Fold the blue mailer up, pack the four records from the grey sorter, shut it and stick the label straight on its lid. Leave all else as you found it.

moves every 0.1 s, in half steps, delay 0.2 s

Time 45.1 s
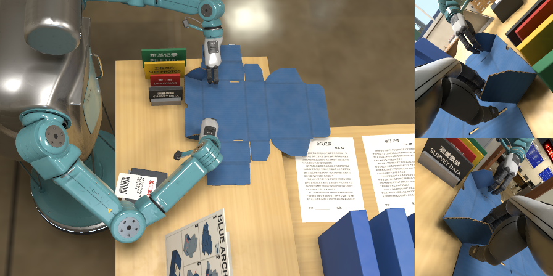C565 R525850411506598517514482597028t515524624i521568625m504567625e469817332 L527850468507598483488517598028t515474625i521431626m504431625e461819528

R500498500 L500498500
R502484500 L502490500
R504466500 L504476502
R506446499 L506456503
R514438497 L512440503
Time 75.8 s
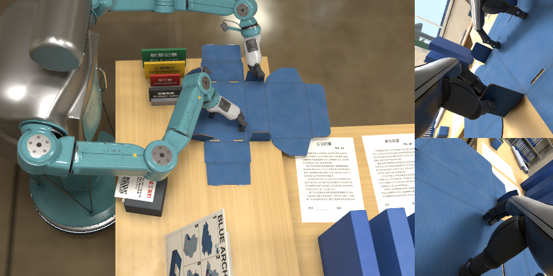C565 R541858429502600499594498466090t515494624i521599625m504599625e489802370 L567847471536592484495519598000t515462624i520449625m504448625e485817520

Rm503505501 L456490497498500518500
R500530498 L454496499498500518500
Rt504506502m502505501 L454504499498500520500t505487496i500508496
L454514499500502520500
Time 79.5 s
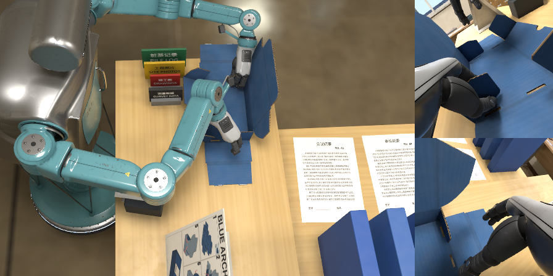C565 R538830401498596527556523421090t515494625i521599625m504600626e490783345 L548858466481596480485517597000t522459623i520446626m504452622e489816513

R509562452506520504500
R508572478502508502500
R506572492
R504556498
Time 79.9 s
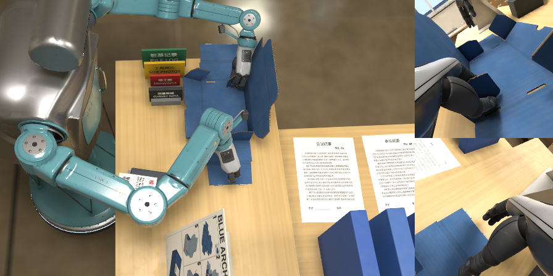C565 R540837385502593537533534412090t515494625i521599625m504600626e485788333 L548858466481596480485517597000t522459623i520446626m504452622e489816513

R504532500
hold
hold
hold
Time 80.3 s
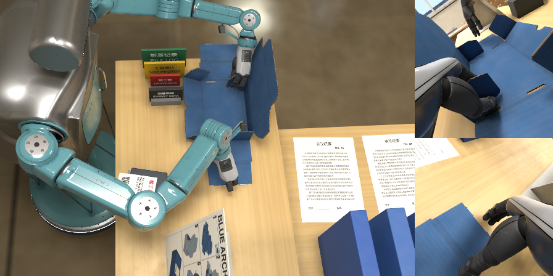C565 R540848384502593537532535412090t515494625i521599625m504600626e484794333 L548858466481596480485517597000t522459623i520446626m504452622e489816513

hold
hold
R506504502
hold
hold
R504504502
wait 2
R510520502
R516534504
R514532508
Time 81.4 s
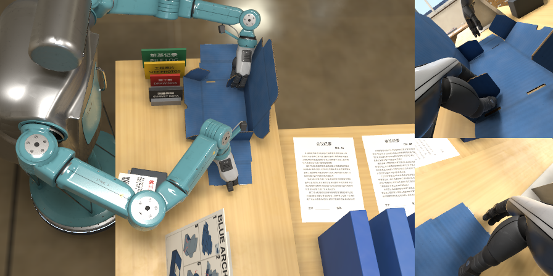C565 R540848384502593537532534412090t515494625i521599625m504600626e484794333 L548858466481596480485517597000t522459623i520446626m504452622e489816513

R508522512500502500500
R504512518
R502506520
hold
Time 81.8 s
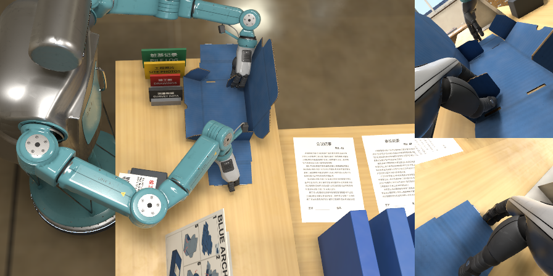C565 R542853386503593537532534412090t515494625i521599625m504600626e485796336 L548858466481596480485517597000t522459623i520446626m504452622e489816513

R504506508m501496500e504494504
R504504506
R504502508m501494500
R504500506m501493501
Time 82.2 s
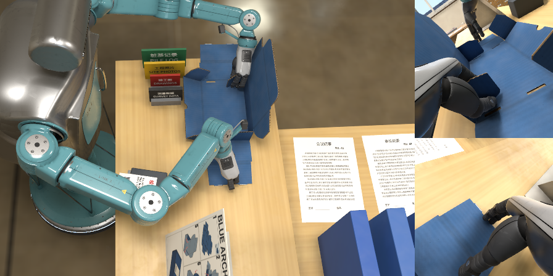C565 R542853387503593536531534411092t515494625i521599625m503603625e486796337 L548858466481596480485517597000t522459623i520446626m504452622e489816513

R504498506m501492501
R504494506m502491501
R504490508m502490501
R504488508m502489501
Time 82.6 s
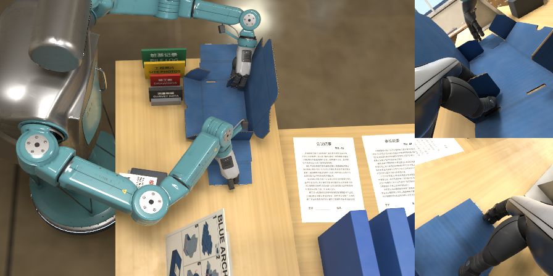C565 R542852388503593536531534411092t515494625i521599625m503604625e486796337 L548858466481596480485517597000t522459623i520446626m504452622e489816513

R504484510m501488501
R504480514
R504478518m501487500
R504476522
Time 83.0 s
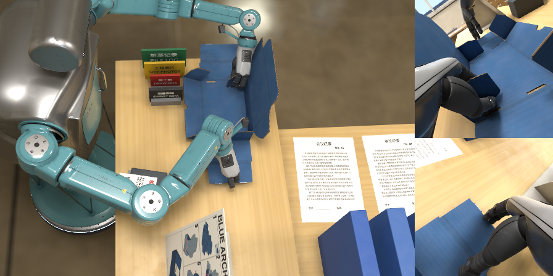C565 R542849388503593536531534411092t515494625i521599625m504603625e486794337 L548858466481596480485517597000t522459623i520446626m504452622e489816513

R503474526m502486500
R503474532m502486501
R503476536504498502500m502486501
R505478536510498506500m502486501
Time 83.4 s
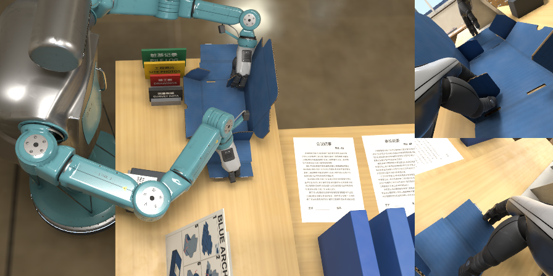C565 R542843390503593536531533411091t515494625i521599625m504602624e487792339 L548858466481596480485517597000t522459623i520446626m504452622e489816513

R505482534516500508500m502485501
R505492526514500506500
Rm500491501
Rm499497501
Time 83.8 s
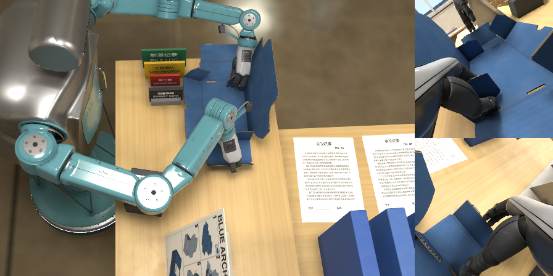C565 R542837396501592540529538412087t515494625i521599625m506593625e489789342 L548858466481596480485517597000t522459623i520446626m504452622e489816513

Rm499501501
Rm499504501
Rm498505501
Rm498506501
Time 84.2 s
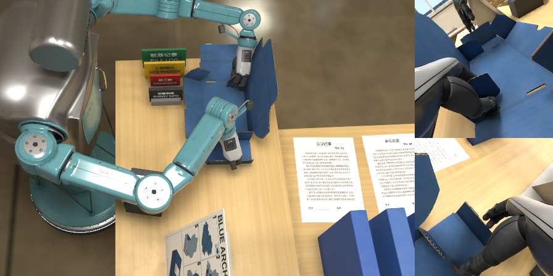C565 R542836397501591541530539413085t515494625i521599625m506589625e489789343 L548858466481596480485517597000t522459623i520446626m504452622e489816513

Rm498506501
Rm499504501
Rm499502501
Rm500499501
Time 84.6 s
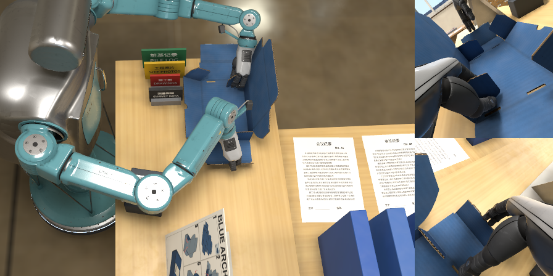C565 R542836397501591541530539413090t515494625i521599625m504599625e489789343 L548858466481596480485517597000t522459623i520446626m504452622e489816513

hold
Rm501495501
R504508506504500502500
R506502514512502506500m501494501
R507494524522504510500m501493501
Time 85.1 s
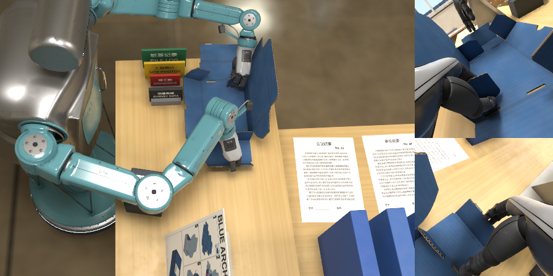C565 R541836396501591541530539413092t515494625i521599625m503603625e489789343 L548858466481596480485517597000t522459623i520446626m504452622e489816513

R509492530528506511500m501492501
R509496534528506511500m501493501
R507502532528506511500
R509504528526506511500m500501500e498510500
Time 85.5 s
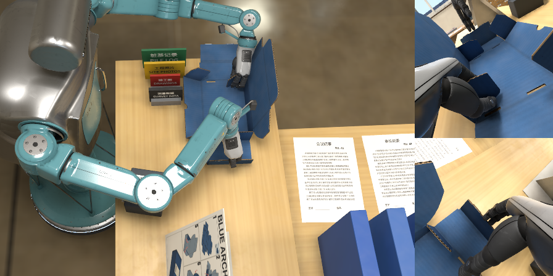C565 R542834400498586551525550417089t515494625i521599625m504598626e489790343 L548858466481596480485517597000t522459623i520446626m504452622e489816513

R509508524526506509500m500504499e498510498
R509510524524506507500
R506516522518506506500
R504520520510504504500
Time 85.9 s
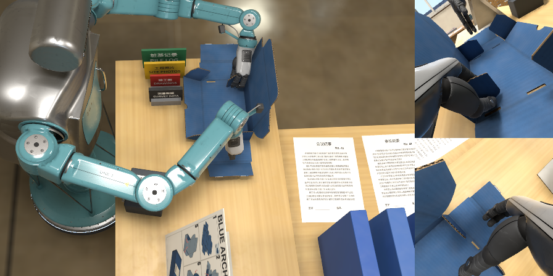C565 R542834407494575566517566427089t515494625i521599625m504597626e489792344 L548858466481596480485517597000t522459623i520446626m504452622e489816514

R506522510
R506522498502500502500
R506520486
R506516480
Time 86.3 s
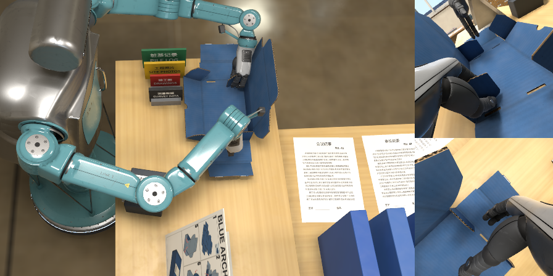C565 R543836411494569573513573433090t515494625i521599625m504599625e489795345 L548858466481596480485517597000t522459623i520446626m504452622e489816513

R506510484
hold
hold
hold
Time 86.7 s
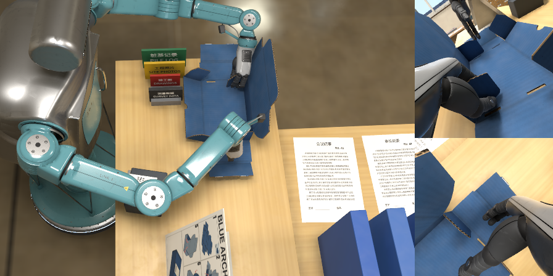C565 R543839407494568573513573433090t515494625i521599625m504599625e488797343 L548858466481596480485517597000t522459623i520446626m504452622e489816513

R490490478496490498500t500495499i500503500m500505500
R475476457490480496500
R465472437490470494500i500504500
R462480427492464490500m500502500
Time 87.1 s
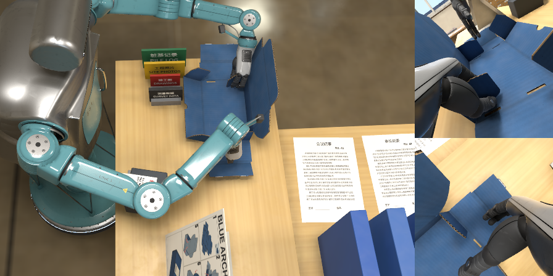C565 R541837404491570571517571432094t515492624i521601625m504601625e487796341 L548858466481596480485517597000t522459623i520446626m504452622e489816513

R464496417496460486500
R468516415500458482500
R476538433502464484500e444514429
R483554456502474488500
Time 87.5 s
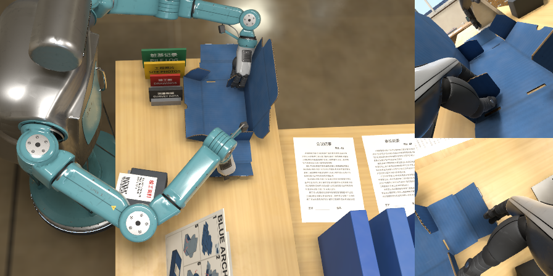C565 R532834388481574564541565436096t515489624i521604625m504604625e480795326 L548858466481596480485517597000t522459623i520446626m504452622e489816513

R492562482502484494500
R496562500500492498500
R498542522500496498500
R499522540
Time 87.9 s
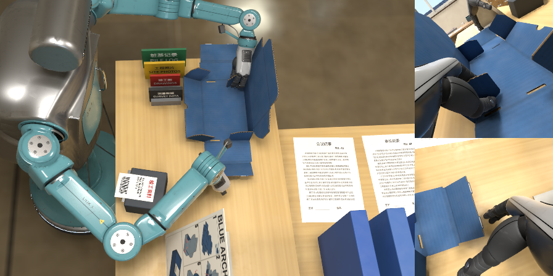C565 R528845380476575561557562446096t515489624i521604625m504604625e471799315 L548858466481596480485517597000t522459623i520446626m504452622e489816513

R499508546
R499504548
R501502548
R499504548498500498500
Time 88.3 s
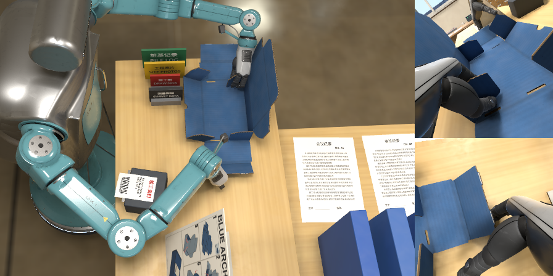C565 R527848387476576561558561446096t515489624i521604625m504604625e473802318 L548858466481596480485517597000t522459623i520446626m504452622e489816513

R491502534494498482500
R482498520491494466500e488498484
R478498512489490454500
R478500510489488448500
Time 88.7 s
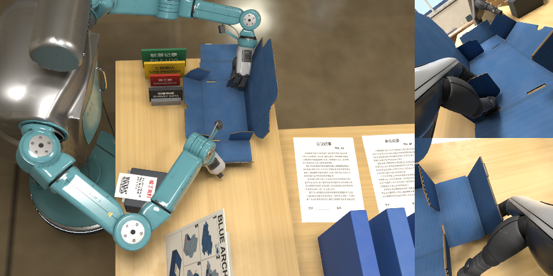C565 R525848395482579558563555445096t515489624i521604625m504604625e475803322 L548858466481596480485517597000t522459623i520446626m504452622e489816513

R478504510489486448500
R480504510487484448500
R484506512485484448500
R488506512481484450500i501498501e488522498
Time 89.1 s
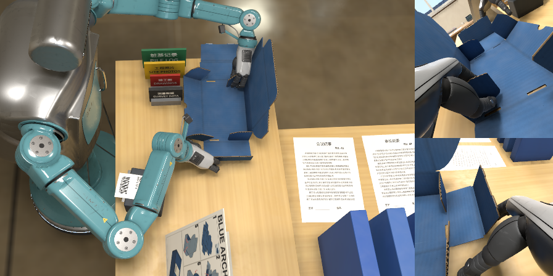C565 R521848397508585551583523449096t515489624i521605624m504604625e470805317 L548858466481596480485517597000t522459623i520447626m504452622e489816513

R490508512477482453500e492520502
R492506512477482457500e494520506
R496506510485488472500i502497501
hold
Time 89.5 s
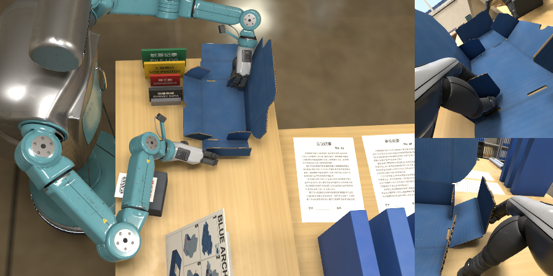C565 R518849398533585542590485459096t515489624i520605624m504604625e467810317 L548858466481596480485517597000t522459623i520447626m504452622e489816513

R506504502498498498500
hold
Ri502496501
R500506506494500496500
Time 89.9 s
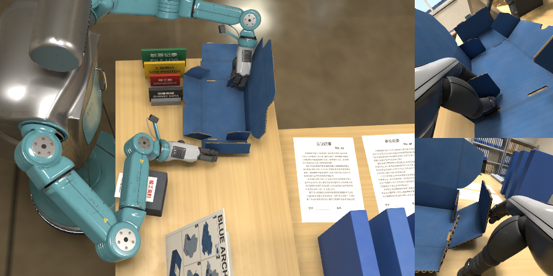C565 R518849399540583540589475463096t515489624i521605624m504604625e467812317 L548858466481596481485517597000t522459623i520447626m504452622e489816513

R492506516486502484500
R489506526477502476500i501497501
R487506530471502475500
R491504534469506477500
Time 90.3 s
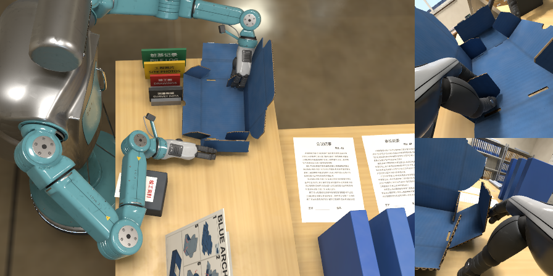C565 R516849400546582534587466464096t515489624i522605624m504604625e467814319 L548858466481596481485517597000t522459623i520447626m504452622e489816513

R497502538470512483500e538524581
R501502540472516491500i500494502e532526589
R505502540476520497500i500493502e518534590
R505504530482518500500e506532570
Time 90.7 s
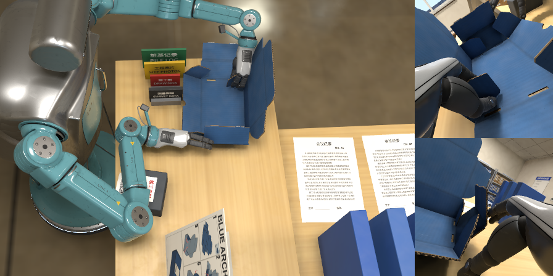C565 R515849406561578514578446468096t515489623i522606624m504604625e473820333 L548858466481596481485517598000t522459623i520447626m504452622e489816513

R504504516i500491502
Ri500490503
Rt502502501i500489503
Ri500488503
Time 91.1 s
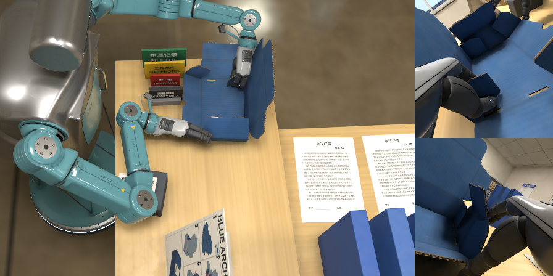C565 R515848411563578501573441466096t514488623i521605624m504604625e475825346 L548858466481596481485517598000t522459623i520447626m504452622e489816513

R504506502500502502500t502500500i500490503m500497500
R506502502502506506500t501500500i500495502m500495500e488518508
R510498502504508514500t501500500i500496501m499500500e478530508
R520496500509506526500t500505501i500494501m500501500e472532505
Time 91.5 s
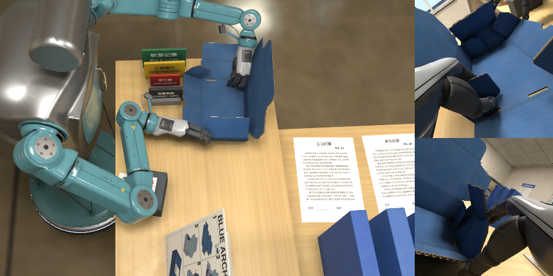C565 R515848411563578501573441465096t515488623i521604625m504603625e475825346 L548858466481596481485517598000t522459623i520447626m504452622e489816513

R504502502500500500500t500509502i500495501m500501500 L504504502500500500500
Rt500507502i500495501m500499500
Rt500508502i500493500m500496500
Rt500508502i500494500m500496500
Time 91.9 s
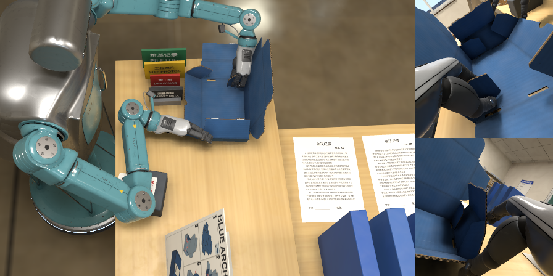C565 R516846410561579499573443463093t515492624i521598626m504603625e473828347 L548857466482596481485517597000t521459623i520447626m504451624e489816514

Rt500508502i500494500
R504502500500500500500t499508502i500494500m500497500
Rt499506501i501494500
Rt499504500
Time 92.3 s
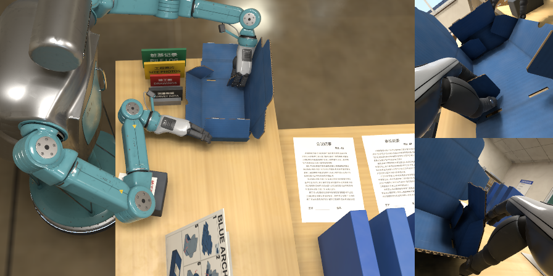C565 R516846410561579499573443462085t515497625i520595626m504599625e473828347 L548857466482596480485517597000t521459623i520447626m504451624e489816514

Rt500502500
Rt500500499i500498500
R504504502502498502500t500498499i500499500
R504506500510492500500t500498499e484510480 L502518498m500503499
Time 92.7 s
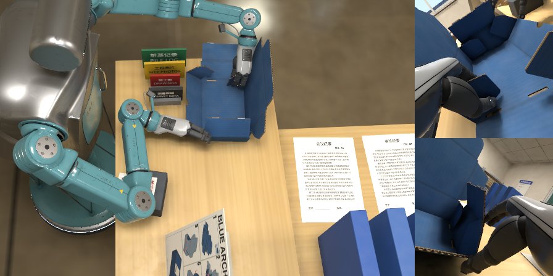C565 R516846410562579499573443462080t515500626i521592626m504597625e473828347 L548857466482596480485517597000t521459623i520447626m504451624e489816514

R506508496520488498500t500498500i501500500e467518461 L502526498
R500516488524484500500t501499500m500501500e463520451 L498530496
R502498494502500500500 L500498496502500500500m501500500 B500500500
Ri500501500
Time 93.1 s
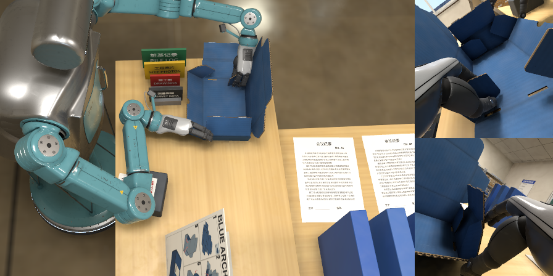C565 R517845411563578504573443463084t514496625i521592626m504597625e473828345 L549857467482596479485518597000t521459623i520447626m504452623e489816514

R500502496500500500500
Lm500503499
Rt501500500
hold
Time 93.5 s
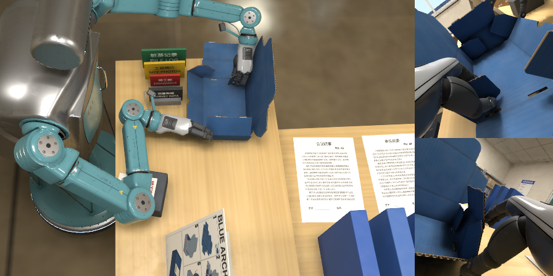C565 R517844411563577504573442462085t514496624i521594626m504598625e473828345 L549856467483596479485518597000t521460623i520447626m505450624e489816514

R502508494 L500508494
R502510494e492490496 Le500488490
Re484480496 Le498476482
Re482472496 Le498468476
Re480472498 Le499464474
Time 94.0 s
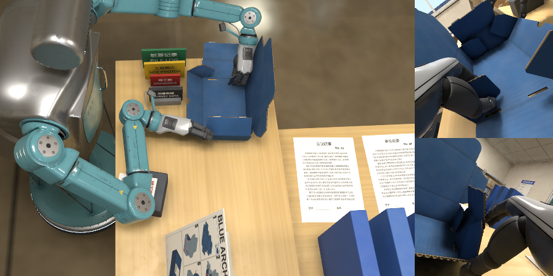C565 R517845411563578504573443462086t514495624i521594626m504598625e472828345 L549857467482596479485518597000t521460623i520447626m504451624e489815514

Re482470498 Le501462472
R500502500t501500500e484472498 L500508498e501464472
R500500500e488478500 Le502472476
Re492488500 L498506500
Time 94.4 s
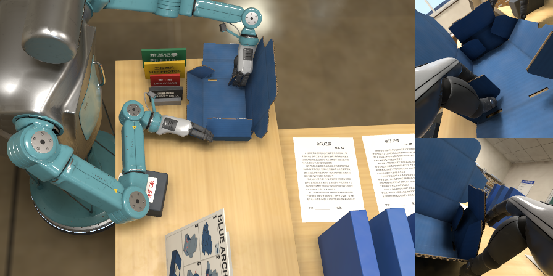C565 R517845410563577504573443462086t514495624i521594626m504598625e469822345 L549856467482596480485518597000t521460623i520447626m504451624e489807509

hold
hold
hold
hold
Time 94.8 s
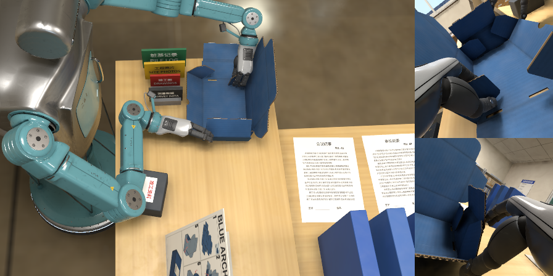C565 R517845410563578504573443462087t515494624i521594626m504598625e467819345 L549856467482596480485518597000t521460623i520447626m504451624e489803506

L498514500t497490496i500510496m500503498
R500500500502498500500 L498520500
R498506500508494498500 L498524500
R494512500516488496500 L498528500
R492514500522484496500 L498530500
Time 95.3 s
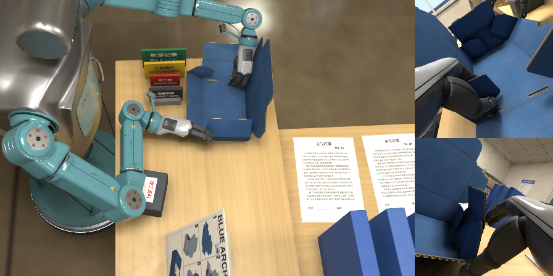C565 R517845410563577504573443462087t515494624i521594626m504598625e467819345 L549857466482596480485518597000t521459623i520447626m504452624e489803505

R496514498522486498500 L498534502t495490497i500511496m500500501
R512506498516494514500
R528498499513500532500e514478488
R540494499511502544500i500497500e526470493
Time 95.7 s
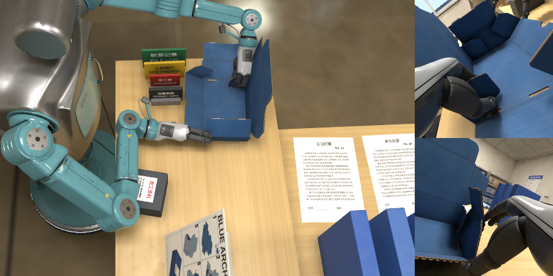C565 R515846410564574520574446461088t515494624i521597625m504598625e463819338 L549858466484596479485519597000t522459623i521447626m504453622e489803504

R542492497511502546500e526468495
R544492497509500546500
R544490499507498542500
R542492503503498536500
